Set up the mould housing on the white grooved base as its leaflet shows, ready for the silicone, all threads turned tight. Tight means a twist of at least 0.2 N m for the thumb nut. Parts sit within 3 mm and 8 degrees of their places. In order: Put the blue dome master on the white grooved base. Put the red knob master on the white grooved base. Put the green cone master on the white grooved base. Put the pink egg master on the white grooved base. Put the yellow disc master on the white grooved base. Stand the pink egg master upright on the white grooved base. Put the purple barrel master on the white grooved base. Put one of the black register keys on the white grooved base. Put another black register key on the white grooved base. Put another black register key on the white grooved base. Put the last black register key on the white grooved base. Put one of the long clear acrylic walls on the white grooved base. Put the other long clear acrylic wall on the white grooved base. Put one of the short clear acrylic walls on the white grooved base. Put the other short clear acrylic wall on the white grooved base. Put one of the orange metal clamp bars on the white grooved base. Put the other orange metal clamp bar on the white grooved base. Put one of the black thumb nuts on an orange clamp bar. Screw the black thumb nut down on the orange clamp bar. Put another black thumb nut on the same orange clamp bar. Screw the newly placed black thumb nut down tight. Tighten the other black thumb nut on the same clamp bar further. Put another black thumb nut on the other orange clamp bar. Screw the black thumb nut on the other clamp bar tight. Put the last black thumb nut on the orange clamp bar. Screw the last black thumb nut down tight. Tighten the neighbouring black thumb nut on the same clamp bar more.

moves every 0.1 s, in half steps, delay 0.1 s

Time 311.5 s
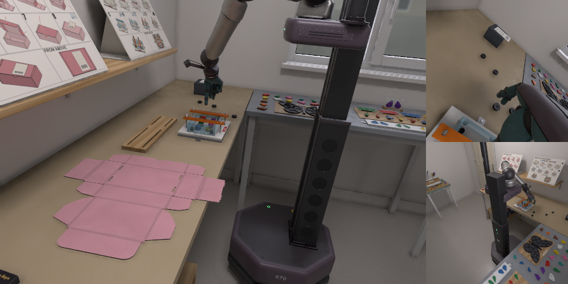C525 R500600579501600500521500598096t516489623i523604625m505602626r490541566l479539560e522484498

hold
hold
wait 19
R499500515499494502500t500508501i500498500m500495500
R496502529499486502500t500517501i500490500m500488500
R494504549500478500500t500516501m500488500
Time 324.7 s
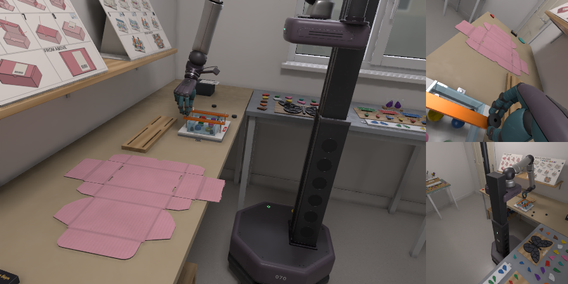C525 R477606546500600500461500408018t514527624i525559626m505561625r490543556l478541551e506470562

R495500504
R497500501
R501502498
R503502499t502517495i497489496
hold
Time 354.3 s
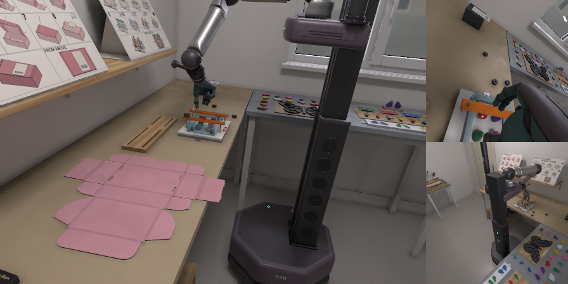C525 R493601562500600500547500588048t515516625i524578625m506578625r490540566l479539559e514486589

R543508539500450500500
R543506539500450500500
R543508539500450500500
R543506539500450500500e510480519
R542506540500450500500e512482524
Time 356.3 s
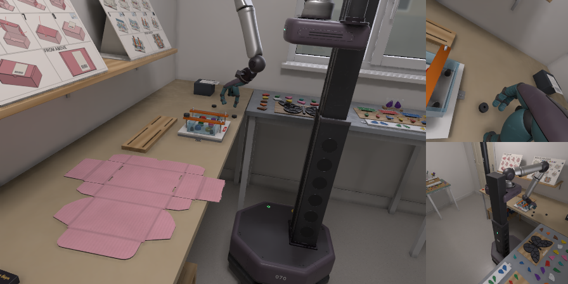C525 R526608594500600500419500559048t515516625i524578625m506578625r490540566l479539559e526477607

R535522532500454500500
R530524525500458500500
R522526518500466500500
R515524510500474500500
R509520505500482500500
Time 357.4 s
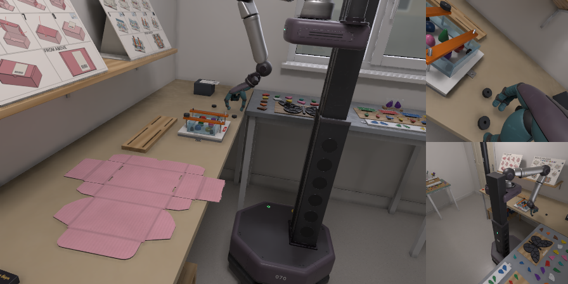C525 R534616601500600500403500523048t515516625i524578625m506578625r490540566l479539559e530484612

hold
R499498497
hold
hold
R501500498
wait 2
R503514499t500505500i500495500m500495500
R503528499
R502540496t500505500i500495500m500495500
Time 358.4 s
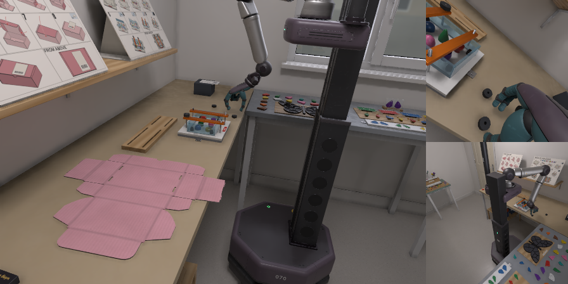C525 R533617601500600500403500523043t515518625i524576625m506575625r490540566l479539559e530485611

R502542496t500504500i500495500m500496500
R501538498t500504500i500495500m500496500
R501530498t499504500i500495500m500496500
R503520499t499505500i500495500m500496500
Rt500505500i500495500m500496500
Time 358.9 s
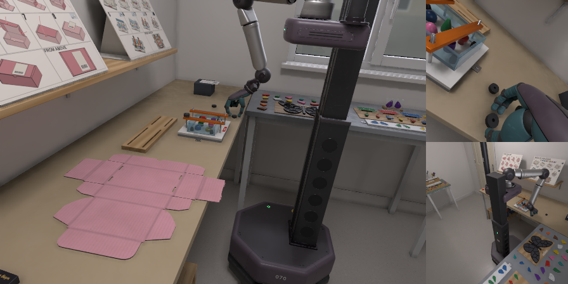C525 R533624601500600500403500523030t515524625i523568625m506569625r490540566l479539559e531492611

R503504499t500505500i500495500m500496500
Rt500505500i500495500m500496500
Rt500501500i500499500m500495500
Rt500505498i500498499m500499499
Rt501513496i499494498m500496498r500501498l500500498
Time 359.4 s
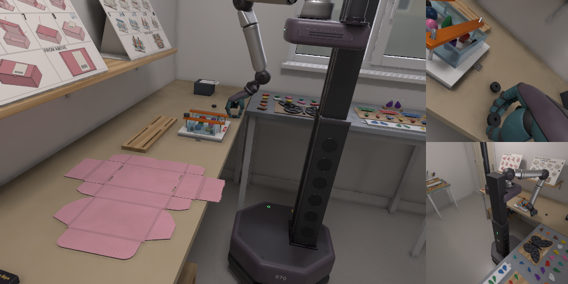C525 R533625601500600500403500523022t515527625i524563626m506564626r490540566l479539559e531493611

Rt502522493i499490497m500493496r500500497
R501490498499496502500t502522493i498489497m499491496r500500497l501500497
R501474498499492502500r500500497
R500456496500484500500r500500497l501501498
R500442491500474500500i498489496r500500497l500500498
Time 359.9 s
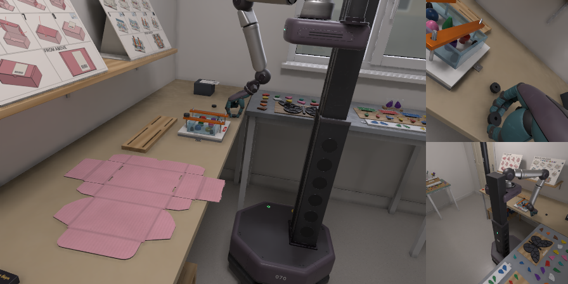C525 R533623601500600500402500520018t515530624i524563626m506564624r490540562l479539556e531490611

R496434482500464500500r500500497l500500498
R492430468500456500500
R486432454500452500500r500501497l500501498
R484438441500450500500
R481448433500450500500
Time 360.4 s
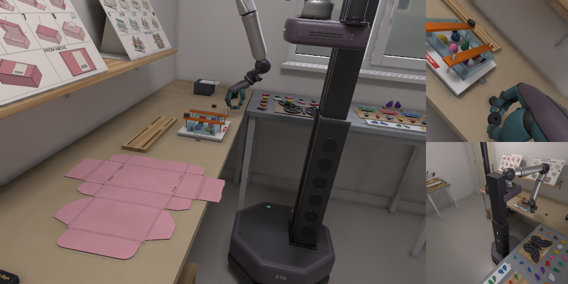C525 R532610595500600500400500493018t515530624i523563625m505564624r490541558l479540553e525477606

R480458426500450500500r500501499l500501498
R478466422500450500500
R476474417498450499500
R474478416498450499500r499501499
R477484415498450499500
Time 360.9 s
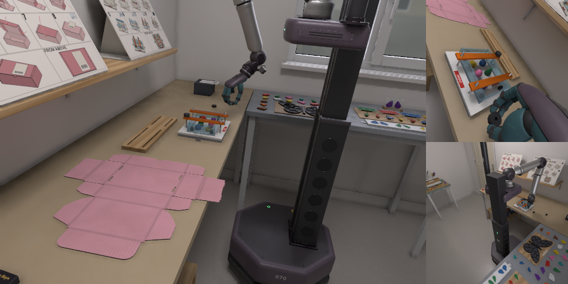C525 R527603581500600501408500461018t515530624i523563625m505564624r490542557l478541551e519470597

R476484417499450502500
R476486417499450502500
R476484417499450502500
R474484416500450500500
R474484416500450500500
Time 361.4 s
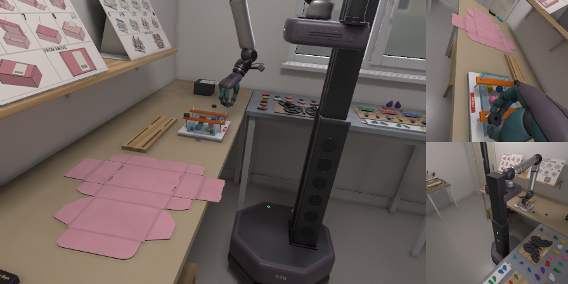C525 R521599562500600500431500428018t515530624i523563625m505564624r490542556l478542551e512464580

R474486416500450500500
R478490418500452500500
R479494421500454500500
R480504431500458500500
R484514441498462499500
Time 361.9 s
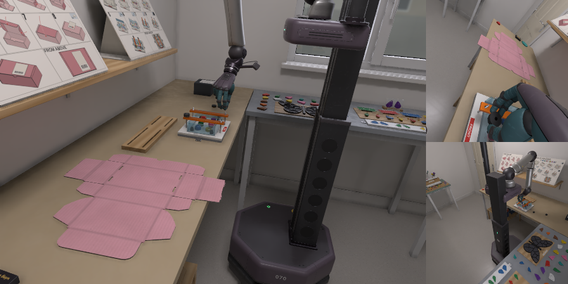C525 R516597545500600500460500408018t515530624i523563625m505564624r490542556l478542551e509459565

R489524458498470499500
R495530475500478500500
R499528488499486502500
hold
hold
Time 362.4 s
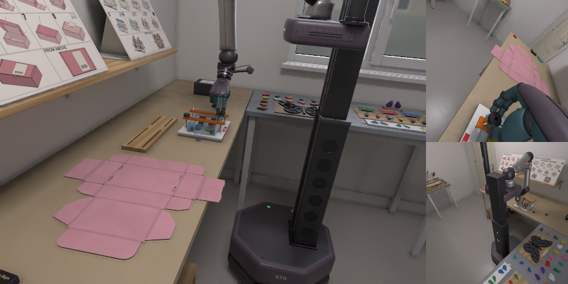C525 R514602538500600500477500403018t515530624i523563625m505564624r490542556l478542551e507463560

R502500501500500500500
hold
hold
R503504504
R504510505
R504514505
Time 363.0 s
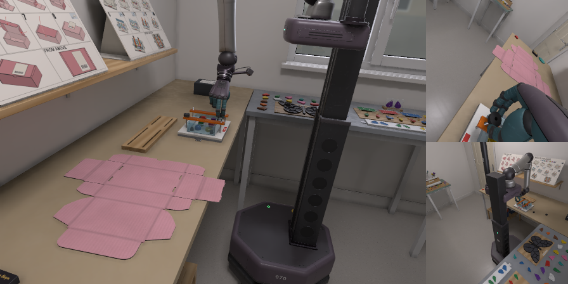C525 R514603538500600500478500403018t515530624i523563625m505564624r490542556l478542551e507464560

R504512505
R503508504
R503506504
R499502502
R497502501
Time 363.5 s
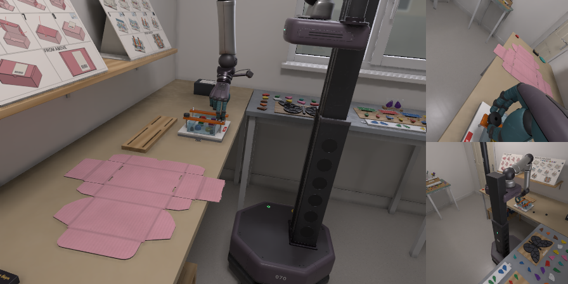C525 R514605538500600500478500403018t515530624i523563625m505564624r490542556l478542551e506467560

R499500497
R503500495
R506500497
R509500500
R507498504
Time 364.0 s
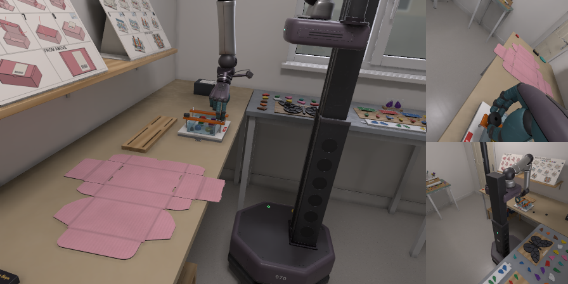C525 R514606538500600500478500403018t515530624i523562625m505564624r490542556l478542551e506467560

R502498508
R497500505
R495500502
R498502499
R503502499
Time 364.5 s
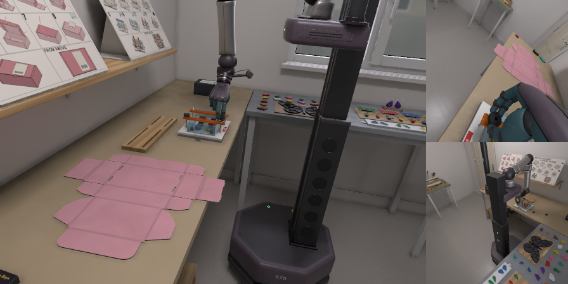C525 R514606538500600500478500403018t515530624i523563625m505564624r490542556l478542551e506467560

hold
hold
Rt502520494i498488496m501492497r500501500
hold
hold
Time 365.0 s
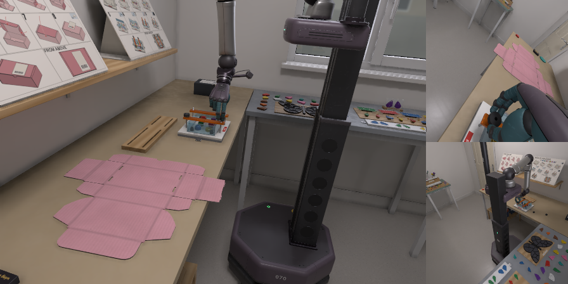C525 R514606538500600500478500403019t515530624i523562625m506564624r490543556l478542551e506468560

hold
hold
R504500502
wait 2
R504502502
R502508501
R502510501
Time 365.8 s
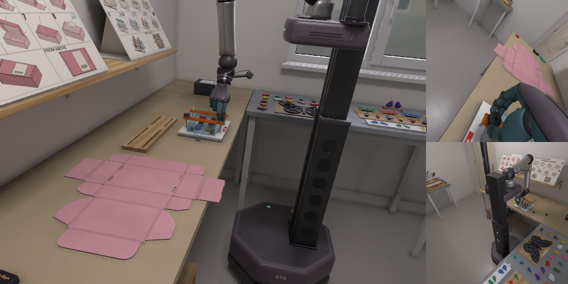C525 R514606538500600500478500403019t514530624i523562625m507564625r490543556l478542551e506468561

R502510501
hold
hold
hold
R504500502500512500500
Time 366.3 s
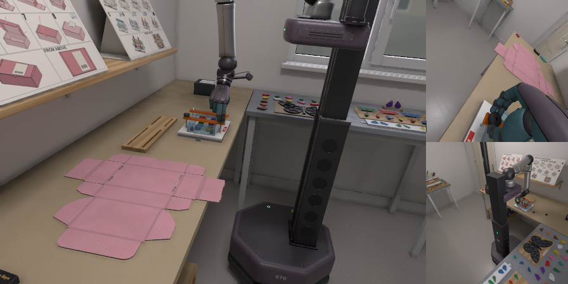C525 R514608538500600500478500403019t514530624i523562625m507564625r490543556l478542551e506470561

R504500502500526500500t504519494i498489496
R503498499500552500500
R503498499500576500500e502510526
R501498498500600500500t504518494m499492497
R501498498500618500500i499490497
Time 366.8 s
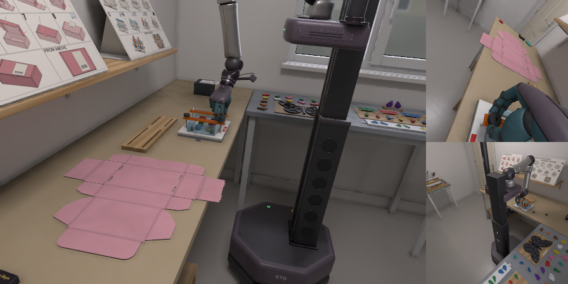C525 R514608538501600499442500418019t514529624i523562625m507564625r490543556l478542551e506471565

R501498498502632501500
R502498501502638501500m500493498
R502498501502640501500
R501500503502642501500
R501500503502642501500
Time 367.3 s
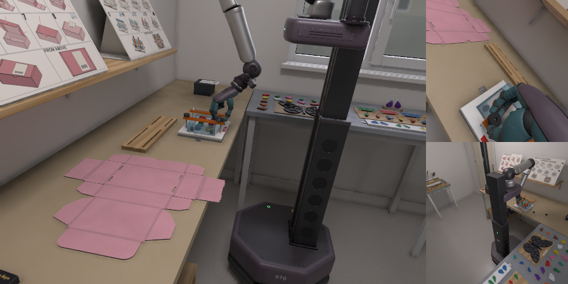C525 R514608538500600499400500501019t514529624i524562625m506563625r490543556l478542551e506480566

R501498503502642501500
R502498501502642501500e508556523
R504498502500644500500
R503498504501642498500
R503498504501642498500e521560545
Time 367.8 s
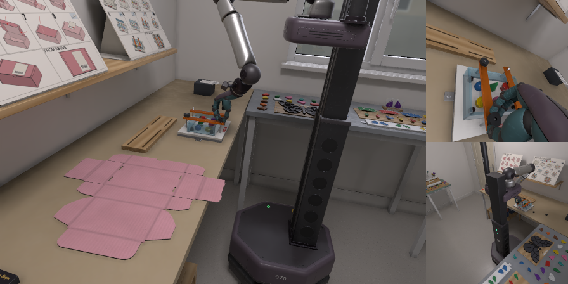C525 R514608538499600500449500586019t515529624i524562625m506563625r490543556l478542551e508492570

R503498504501642498500
R503498504500642500500
R503498504500642500500
R503498504500640500500e540554562
R504498505500640500500
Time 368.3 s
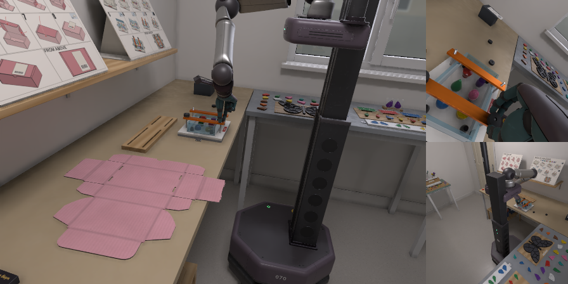C525 R514608538500600500547500588019t515529624i524562625m506563625r490543556l478542551e514503581

R505498503500640500500
R505498503500642500500
R504498502500638500500e570542585
R504498502498616499500e562532571
R504498500498584499500e538504552
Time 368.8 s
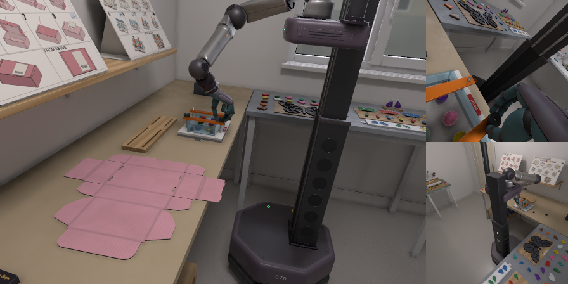C525 R514608538500600501598500518019t515529624i524562625m506563625r490543556l478542551e523511593

R504498500500550500500
hold
hold
R504498502499500502500
hold
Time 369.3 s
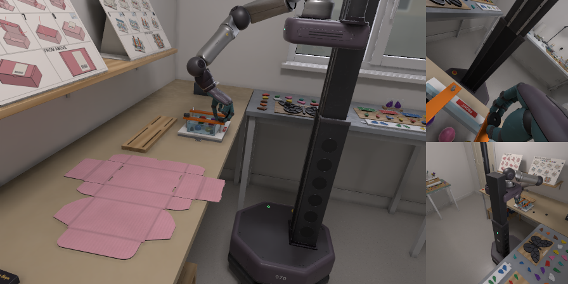C525 R514608538501600500599499487019t515529624i524562625m506563625r490543556l478542551e528512600

hold
R504498500499492502500t502511497i499495498m500496498
R504498500500484500500t500501500i500499500m500499500
R504498502500472500500t500498500i500502500m500502500
R502498501500458500500t500497500i500504500m500504500
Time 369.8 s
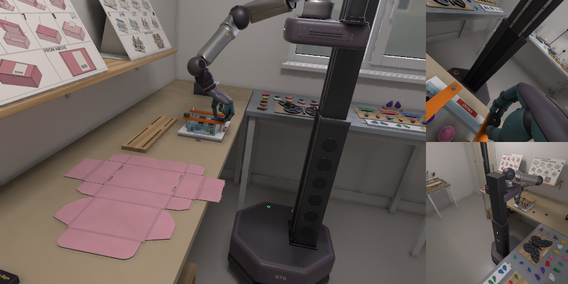C525 R514608538500600500600500492021t515527625i524562625m506563625r490543556l478542551e528511600

R502500501499426502500t500495500i500509500m500508500r500499502l500499501
R502500501499394502500t499495499r500497503l500499503
R503500499500370500500t500498500r500498506l501498506
R500498500502360501500r500500504
R500498500502356501500t500501500r500500503l500500502
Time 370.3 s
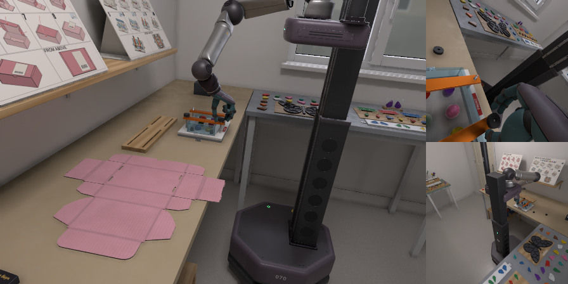C525 R514608538500600499578500562035t515522624i524571625m506571625r490541562l479539556e516505586

R502498501502356501500r500500502l500500502e458454426
R502498501500358500500r500500502l501499502
R502498501500358500500r500500502l501499503
R502498501500358500500r500500502e475450441
R503498499502358501500r500500502
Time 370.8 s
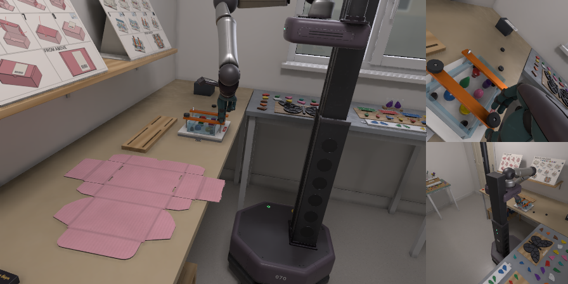C525 R514608538500600500497500600034t515522624i524571625m506571625r490541564l479539559e510496574

R503498499500358500500
R502498501500358500500e486446458
R504498502500358500500
R504498500499366502500
R506498501499404502500
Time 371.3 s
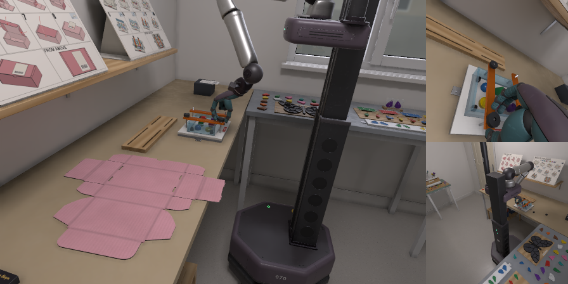C525 R514608539500600501408500540034t515522624i524571625m506571625r490541566l479539560e506483563

R504498500498448499500
hold
hold
hold
hold
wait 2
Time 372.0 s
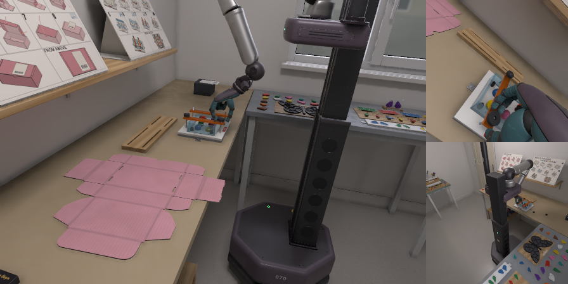C525 R514608538501600500402501518034t515522624i524571625m506571625r490541566l479539560e505481562

R500500500
hold
hold
R502498501
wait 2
R502498501499502502500t500504500i500495500m500495500
R502498501499504502500
R502500501499506502500t500504500i500495500m500495500
R502500501500512500500t500504500i500495500m500495500
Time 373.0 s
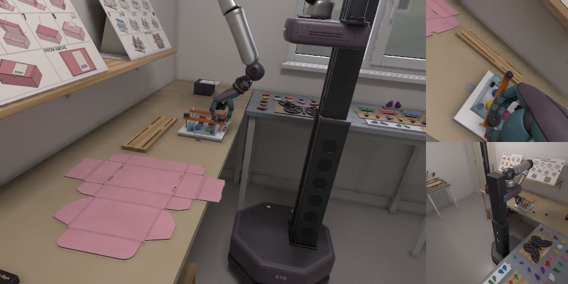C525 R514608538500600500402500520026t515526624i524566625m506566625r490541566l479539560e506481562

R500500500500524500500i500495500m500495500
R501498498500540500500t500501500i500495500m500495500e502516508
R500498500500572500500t500503499i499498499m500499499
R500498500500602500500t502511497i499496498m500496497r500500498l500501498
R502500501500624500500t503519495i498494498m500493497r500500497l501500497e508544532
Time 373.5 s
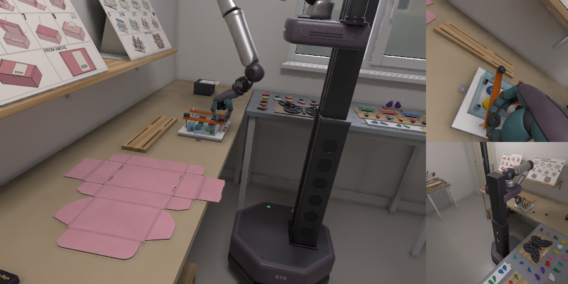C525 R513608538500600500411500546022t514526624i524563625m506563625r490541566l479539559e506483563

R502498501500634500500t504520494i499493498m499492497l501500497
R502498501500636500500i499493498r500500497l501501497
R501498503500636500500i499492498r500500497l501500497e520556547
R501498503501636498500m500492497l500500498
R501498503501636498500r500500497l500500498
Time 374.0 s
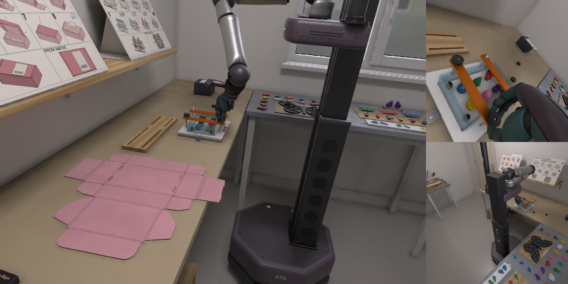C525 R514608538500600500495500600019t514529624i524563625m506563625r490541561l479539554e509495572

R501498503500636500500
R501498503500636500500
R500498504500636500500t503517495r500501498l500501498e544546575
R502498505500636500500
R503498504500636500500
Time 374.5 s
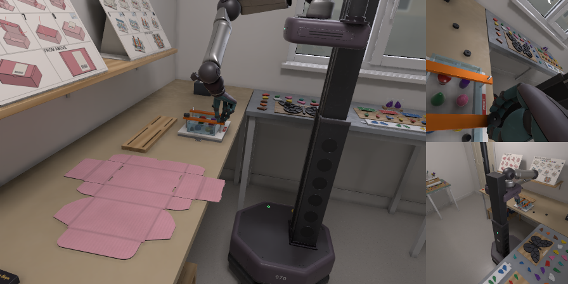C525 R514608538500600500574500568019t515529624i524563625m506563625r490541558l479540552e514503582

R503498504500632500500r500501499l500501499
R501498503500610500500
R502498501500582500500
R502498501500548500500r499501499l500501500
hold
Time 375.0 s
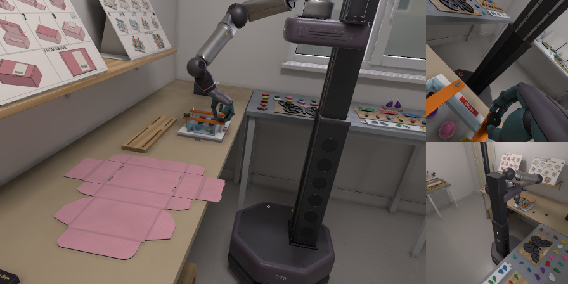C525 R514608538500600500600500495019t515529624i524563625m506563625r490542556l478541551e525509597

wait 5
R504496502
hold
hold
hold
R504498502499494502500t501509498i499496499m500496499
R504498502499486502500t500501500i500501500m500499500
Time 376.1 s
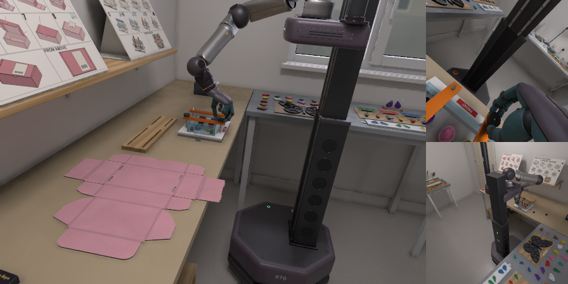C525 R514608538500600500599500489019t515529624i524563625m506563625r490543556l478542551e527510599

R502498501500474500500t500498500i500502500m500502500
R502498501500460500500t500496500i500504500m500504500e478496473
R502498501500432500500t500494500i500508500m500508500r500499502l500499501
R502498501500404500500r501497503l501498505
R502498501500382500500t500498500i500504500r500498506l500499503
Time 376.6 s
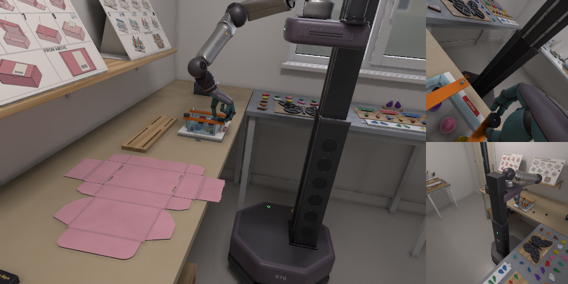C525 R514608539500600500597500525034t515522624i524570626m506570625r490541558l478541553e521508593

R503498499500374500500r500499504l501499505
R501498498500372500500t500501500l501499504e455466426
R503498499502374501500r500500502
R502498501502374501500r500500502l500499502
R502498501502374501500r500500502
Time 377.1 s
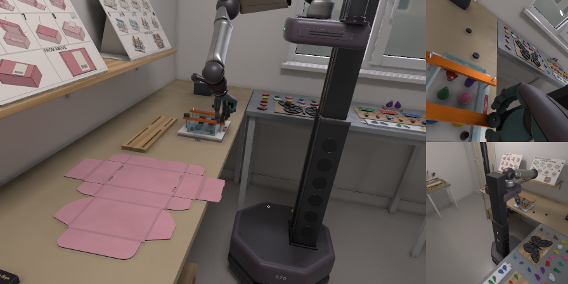C525 R514608538500600500547500588034t515522624i524571626m506571625r490540563l479539558e513502581

R502498501500374500500r500500502l500500501e474452447
R502498501500374500500r500500502
R504500502500374500500
R504498502500374500500r500500501e484450462
R502498501500374500500
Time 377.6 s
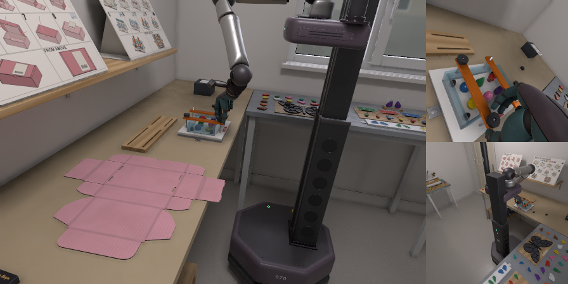C525 R514608538500600500450500587034t515522624i524571626m506571625r490540566l478539559e507490567

R503498499499374502500
R503498499499372502500
R504498500500380500500e495460479
R504498502500414500500
R504498500500454500500
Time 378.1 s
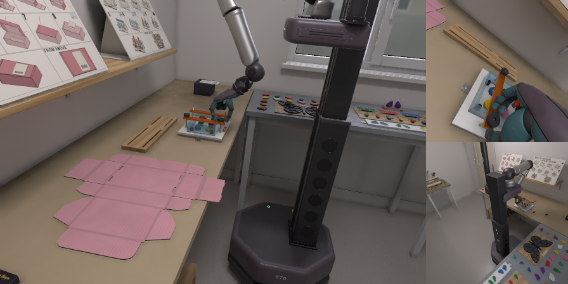C525 R514608538500600500403500524034t515522624i524571626m506571625r490540566l478539559e506482562

hold
R502498501
hold
hold
R502500501t500505500i500494500m500495500
R500500500498504499500
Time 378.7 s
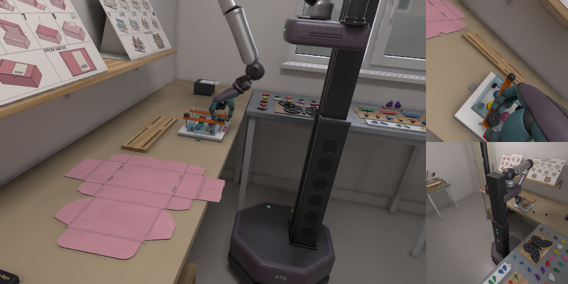C525 R514608538500600500401500512034t515522624i524571626m506571625r490540566l478539559e505480562

R501500498498508499500t500505500i500494500m500495500
R500500500500512500500t500504500i500494500m500495500
R501500498499524502500t500504500i500494500m500495500
R500500500499540502500t500499500i499499500m500494500
R500500500500572500500t501504499i499497499m500498499
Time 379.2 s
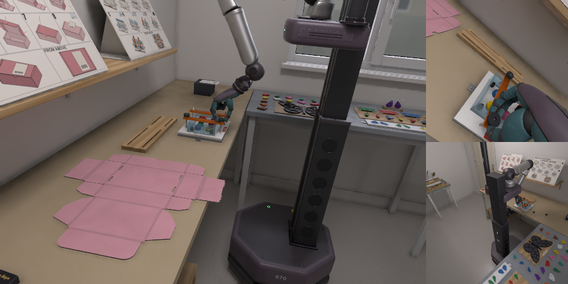C525 R514608538500600500402500521022t514527625i525563626m506564626r490540566l478539559e506481562

R500500500500602500500t503512497i499494498m500496498r500500498l501500499e504534518
R500500500500624500500t503520494i499491497m500493496r500500497l501500497
R502498501500634500500t504521494i499491497m500492496r500500497
R502498501500636500500t504521494i498491497r500500497l501500497e514552542
R502498501501636498500r500500497
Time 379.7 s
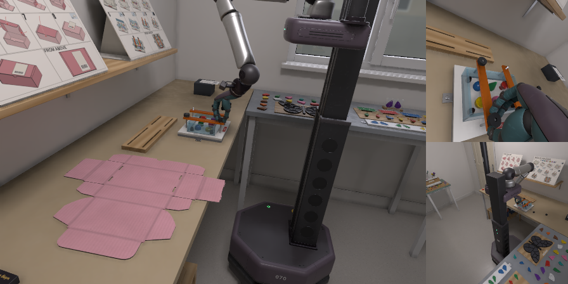C525 R513608538499600500452500588019t513528624i524561625m506563625r490540562l479539556e507490567

R501498503501636498500m500491496r500500497l500500498
R501498503500636500500r500500497l500500498e526552557
R501498503500636500500
R501498503500636500500r500501498l500501498
R501498503498636499500
